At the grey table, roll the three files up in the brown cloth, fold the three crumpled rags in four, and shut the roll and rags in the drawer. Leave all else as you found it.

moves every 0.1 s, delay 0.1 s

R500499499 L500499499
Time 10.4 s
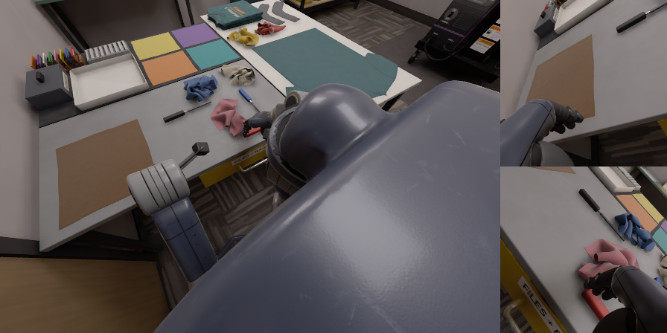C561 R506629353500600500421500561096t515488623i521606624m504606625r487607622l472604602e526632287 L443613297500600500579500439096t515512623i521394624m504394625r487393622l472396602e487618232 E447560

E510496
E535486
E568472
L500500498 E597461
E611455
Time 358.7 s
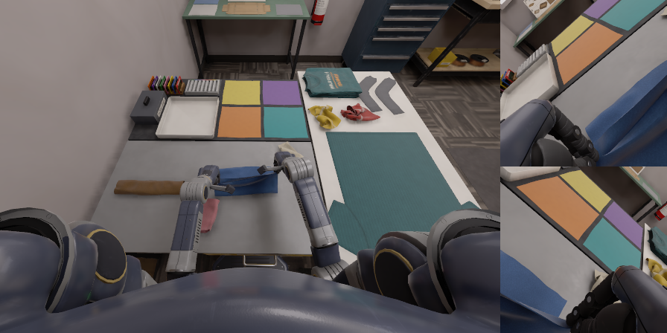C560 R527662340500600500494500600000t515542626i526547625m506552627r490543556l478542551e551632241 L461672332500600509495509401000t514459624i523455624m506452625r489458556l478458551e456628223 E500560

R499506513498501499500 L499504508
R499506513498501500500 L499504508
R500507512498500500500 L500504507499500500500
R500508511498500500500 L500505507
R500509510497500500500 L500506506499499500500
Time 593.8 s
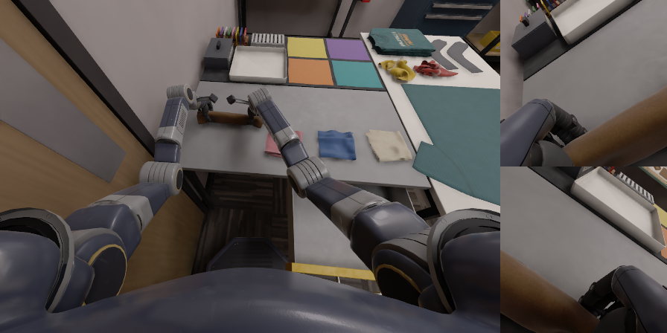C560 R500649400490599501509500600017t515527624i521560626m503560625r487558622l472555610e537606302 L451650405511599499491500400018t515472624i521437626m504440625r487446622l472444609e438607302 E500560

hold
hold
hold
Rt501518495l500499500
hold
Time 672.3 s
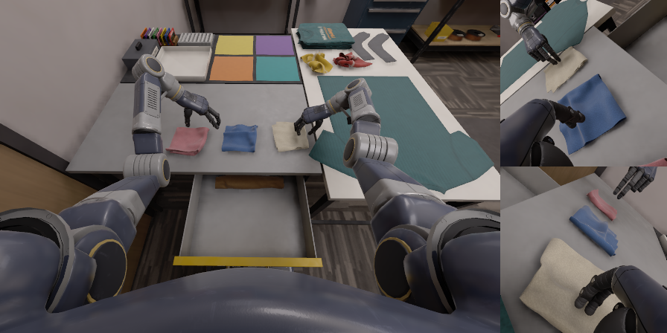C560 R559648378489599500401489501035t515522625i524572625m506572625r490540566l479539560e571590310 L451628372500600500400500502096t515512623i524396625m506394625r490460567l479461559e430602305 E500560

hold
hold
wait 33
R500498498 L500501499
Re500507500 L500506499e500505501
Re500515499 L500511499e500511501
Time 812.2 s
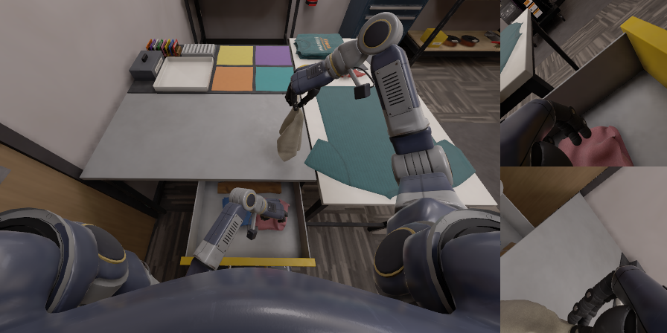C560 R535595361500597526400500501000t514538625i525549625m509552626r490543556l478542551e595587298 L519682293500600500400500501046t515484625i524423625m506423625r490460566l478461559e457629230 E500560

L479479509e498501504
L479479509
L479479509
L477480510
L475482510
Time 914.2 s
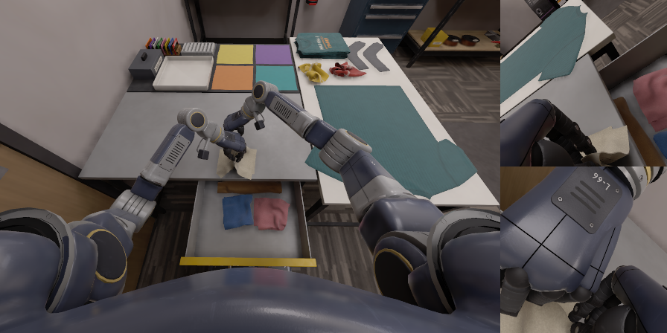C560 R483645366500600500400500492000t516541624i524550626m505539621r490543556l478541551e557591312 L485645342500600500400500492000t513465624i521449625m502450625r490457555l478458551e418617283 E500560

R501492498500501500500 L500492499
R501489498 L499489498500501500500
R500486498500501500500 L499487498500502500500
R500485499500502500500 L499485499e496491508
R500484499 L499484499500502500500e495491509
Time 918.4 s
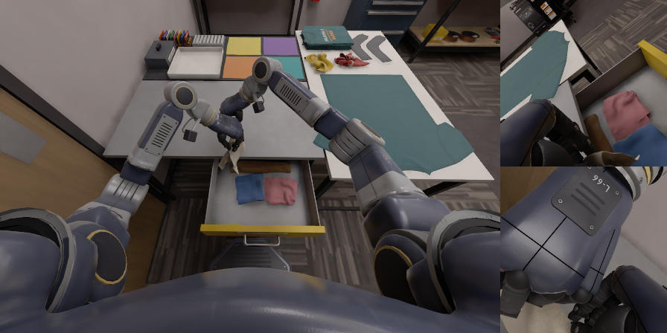C560 R482625365500600500400500499000t516541624i524551626m505540621r490543556l478541551e562585314 L483625341500600500400500498000t513465624i521449625m502450625r490457555l478458551e415609291 E500560

B450525500
B456522500
B464517501
B474512501
B485508500
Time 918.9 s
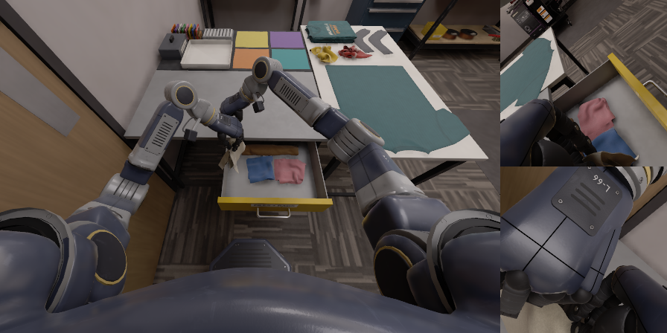C560 R483624366500600500400500499000t516541624i524551626m505540621r490543556l478541551e562585316 L483625342501600500400501498000t513465624i521449625m502450625r490457555l478458551e416609293 E500560

hold
hold
hold
hold
hold
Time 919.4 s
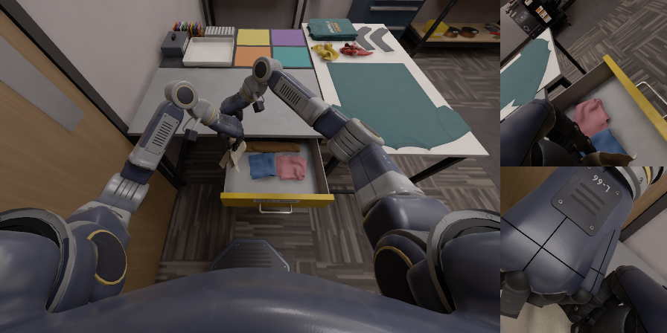C560 R482625365500600500400500499000t516541624i524551626m505540621r490543556l478541551e561585314 L483625341500600500400500498000t513465624i521449625m502450625r490457555l478458551e415609291 E500560

hold
hold
hold
hold
hold
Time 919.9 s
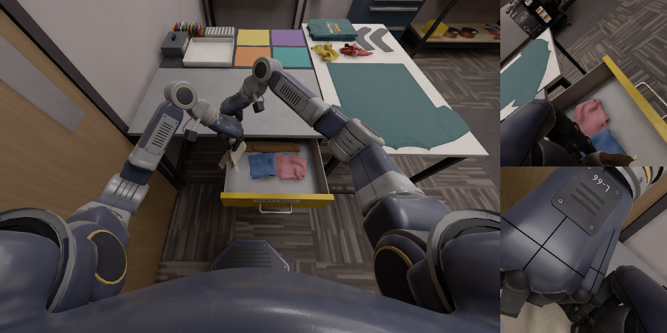C560 R482625365500600500400500499000t516541624i524551626m505539621r490543556l478541551e561585314 L483625341500600500400500498000t513465624i521449625m502450625r490457555l478458551e415609291 E500560

hold
hold
hold
hold
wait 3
R499501498 L498501498
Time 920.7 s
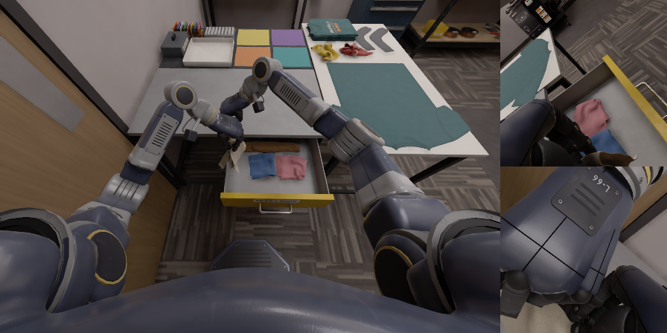C560 R482625365500600500400500499000t516541624i524551626m505539621r490543556l478541551e561585314 L483625341500600500400500498000t513465624i521449625m502450625r490457555l478458551e415609291 E500560

R496502497 L496502497
R492504496 L492504496
R488506495 L488506495500501500500
R485508493500501500500 L485508494
R484509493 L483509493
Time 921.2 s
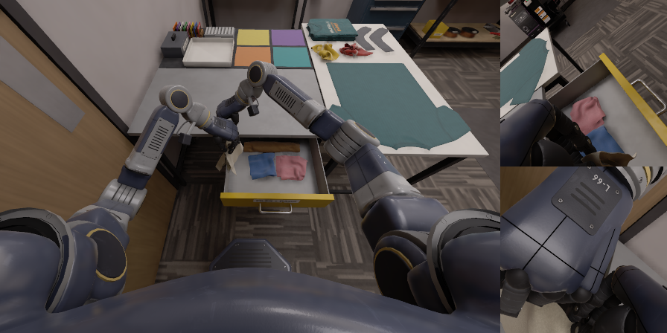C560 R478627364500600500400500499000t516541624i524551626m505539621r490543556l478541551e559586314 L478627340500600500400500499000t513465624i521449625m502450625r490457555l478458551e413611288 E500560

R484509493 L482509493
R483509492 L482509493500501501500
R483509493 L483509493
R483509493501501500500 L483509493500501500500
R484510493 L483510493
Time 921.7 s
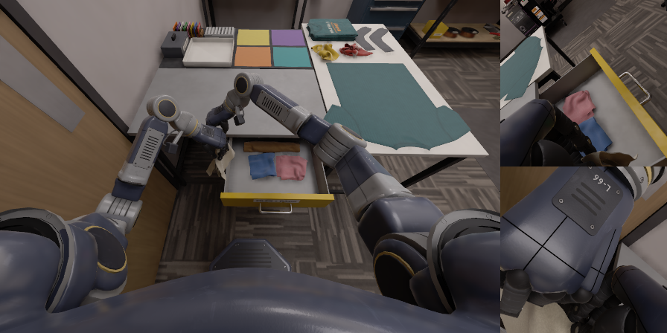C560 R468633360500600500400500500000t516541624i524551626m505539621r490543556l478541551e553588314 L468633337500600500400500500000t513465624i521449625m502450625r490457555l478458551e411615280 E500560

R486511493500501501500 L485512494
R488513495 L488513495500501501500
R490516496e490502499 L490515495
R491517496 L491518496
R493518497 L492519497
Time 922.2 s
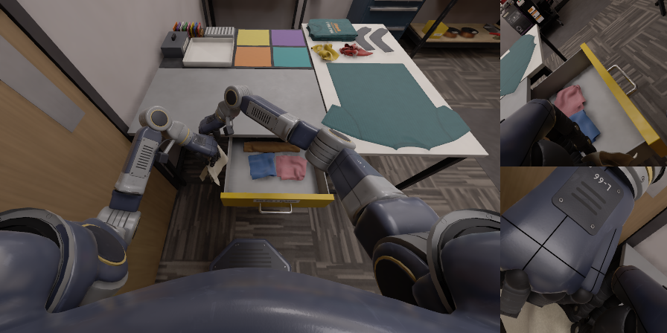C560 R461641358500600500400500501000t516541624i524551626m505539621r490543556l478541551e548590313 L460641334500600500400500501000t513465624i521449625m502450625r490457555l478458551e411619273 E500560

R493519496 L493519497
R494519496 L494519496e500504491
R494519496 L493519497
R494519497 L494519497m503511494
R496518497 L497517497
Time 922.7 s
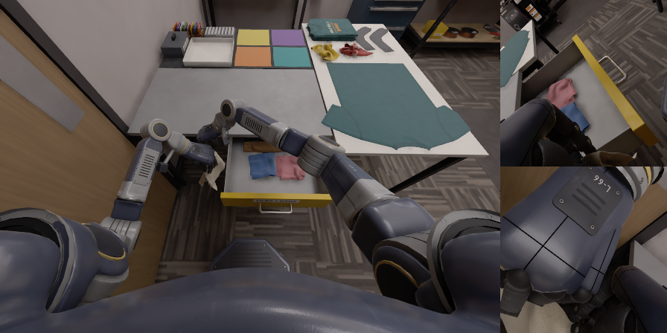C560 R457652357500600500400500501000t516541624i524551626m505539621r490543556l478541551e543594311 L456652333500600500400500501000t513464624i521449625m502450625r490457555l478458551e412621267 E500560

R501515498500500501500 L501516497500500501500
R507512498500500503500 L507513498500500503500m501512493
R514511498501500504500 L513511498500500504500
R519509498501500505500 L518509499500500505500
R521508499500500505500 L521507499501500505500
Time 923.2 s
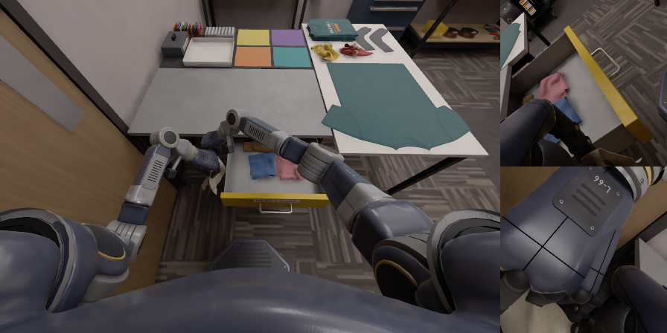C560 R460660356495600500400495501000t516541624i524551626m505539621r490543556l478541551e544599308 L459660332495600499400495501000t514464624i521449625m507450625r490457555l478458551e415623265 E500560

R521506499500500505500e519509494 L522506498501500505500
R522505499500500505500 L522505499500500505500
R522504499500500505500 L522504499500500505500
R522504499500500505500 L522503499500500505500
R523503499500500505500 L522503499500500505500
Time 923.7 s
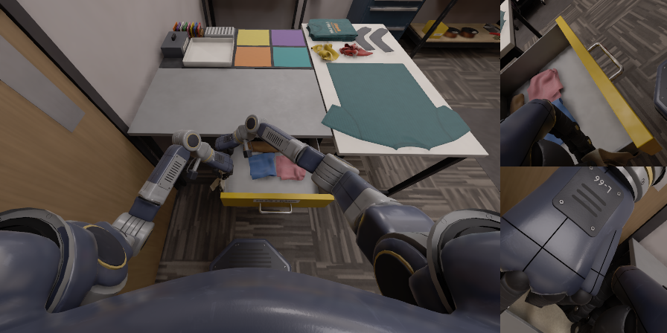C560 R471663356486599500401486501000t516541624i524551626m505539621r490543556l478541551e555605303 L470663332485599500401485502000t514465624i521449625m507450625r490457555l478458551e417624269 E500560

R523503499500500505500 L522503499501500505500
R522503499500500504500 L522503499501500504500
R522504499500500504500 L522504499500500504500
R521506499500500505500 L521506499500500504500
R520508499500500504500 L519507499501500504500e506495514
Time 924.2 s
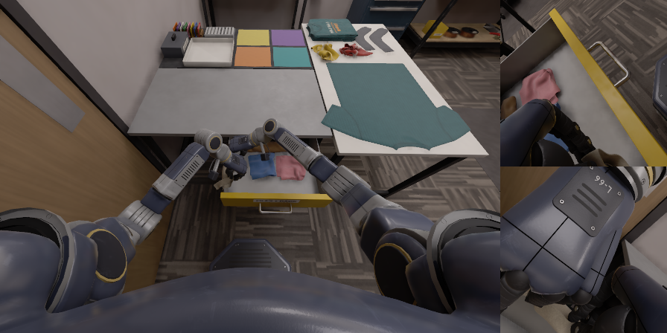C560 R482666356477597501403477501000t516541624i524551626m505539621r490543556l478541551e563611297 L482666332476597500403476502000t514465624i521449625m507450625r490457555l478458551e421622276 E500560

R517509499500500503500 L517508499501500504500
R513509498499500503500 L513509499500499503500
R510507499500500502500 L509506499500499502500
R506504499500500501500 L505503499
L503501498
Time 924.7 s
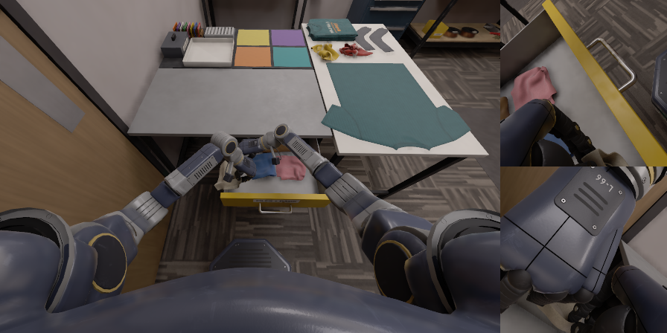C560 R490670356471596501404471501000t516541624i524551626m505539621r490543556l478541551e565614292 L489670332470596500405470501000t514465624i521450625m507450625r490457555l478458551e424620282 E500560

hold
L500500499
R500499499
hold
hold
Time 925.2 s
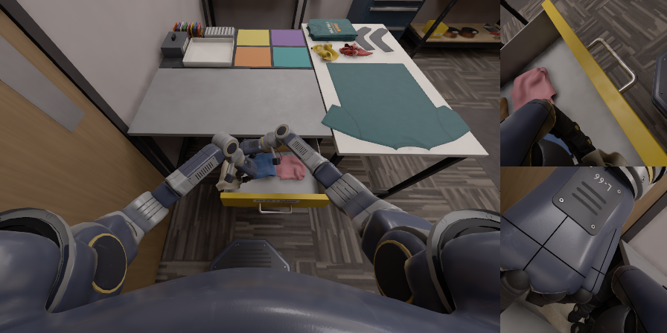C560 R490670356471596500404471501000t516541624i524551626m505539621r490543556l478541551e565614292 L490670332471596500404471501000t514465624i521450625m507450625r490457555l478458551e425620282 E500560

hold
hold
hold
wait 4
R501500499 L501500499
R503502499500500501500 L502502499
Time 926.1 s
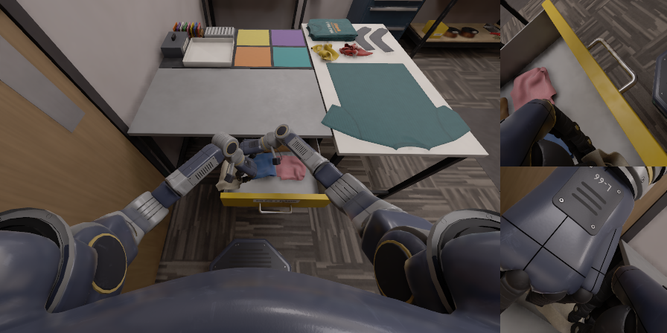C560 R490670356471596500404471501000t516541624i524551626m505539621r490543556l478541551e565614292 L490670332471596500404471501000t514465624i521450625m507450625r490457555l478458551e425620282 E500560

R505504499 L504504499
R506506499500500501500 L506506499500500501500
R508507499500500501500 L508507499
R509508499500500501500 L509508500501501501500
R509508499500500501500 L509509500501500501500
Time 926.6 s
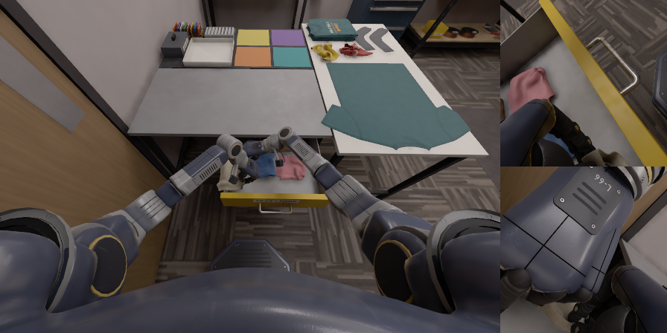C560 R493674355469595500405469501000t516541624i524551626m505540621r490543556l478541551e565615291 L493674332469595500405469501000t514465624i521450625m507450625r490457555l478458551e427620283 E500560

R509509499500500501500 L509509499500500501500
R509509499500500501500 L509509499500500501500
R509509499 L508509499
R508509499501500501500 L508509499501500501500
R508509499 L508510499
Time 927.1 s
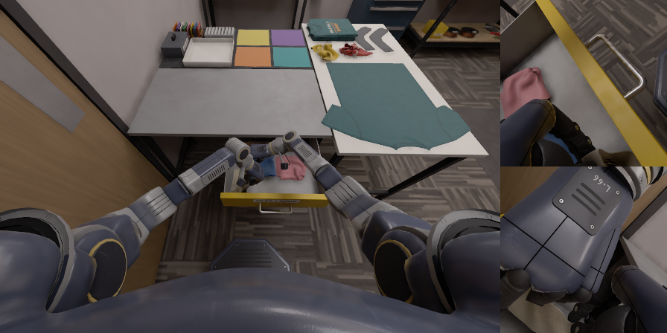C560 R498679356467595500406467501000t516541624i524551626m505539621r490543556l478541551e565615291 L498679332467595500405467501000t514465624i521450625m507450625r490457555l478458551e430620286 E500560

R508509499500500501500 L508510499500500501500
R508509499 L508509499
R507508499 L508509499
R508508499 L508510499
R508508499500500501500 L508510499500500501500
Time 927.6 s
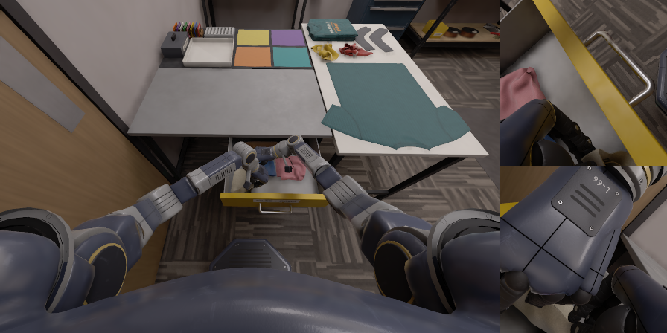C560 R502684355466594501406466501000t516541624i524551626m505540621r490543556l478541551e564615291 L502685332466594500406466501000t514465624i521450625m507450625r490457555l478458551e434619288 E500560

R508508499 L508509499
R509507499 L508509499
R509507499 L509509499501500500500
R509507499500500501500 L509508499
R509507499 L509508500500500501500
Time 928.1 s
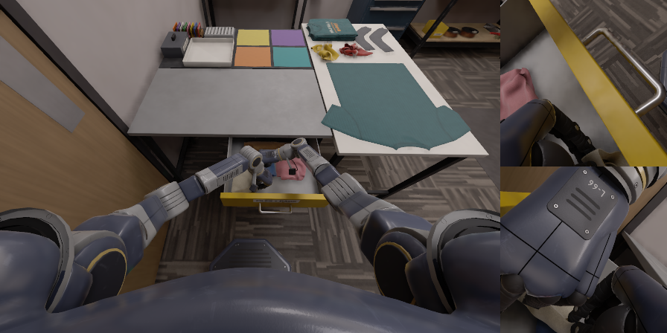C560 R507689356465594500406465501000t516541624i524551626m505540621r490543556l478541551e563614293 L507691332465594501406465501000t514465624i521450625m507450625r490457555l478458551e439619290 E500560

R509507499 L509508499
R509506499 L509508499
R509505498 L508507499
R507504498 L508505499
R505502498 L505503499
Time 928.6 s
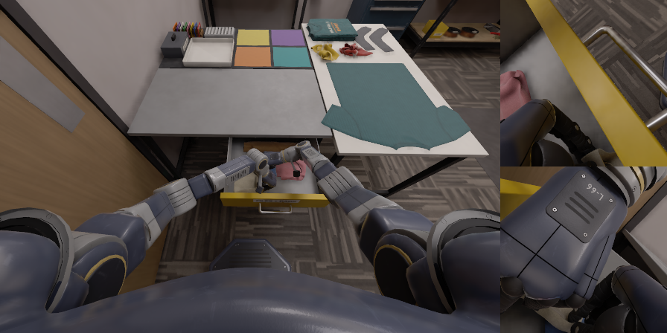C560 R512693356464593500407464501000t516541624i524551626m505540621r490543556l478541551e560612296 L512695332464593500407464501000t514465624i521450625m507450625r490457555l478458551e445617292 E500560

R503500498 L503502499
hold
R500499498
hold
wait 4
R499498498
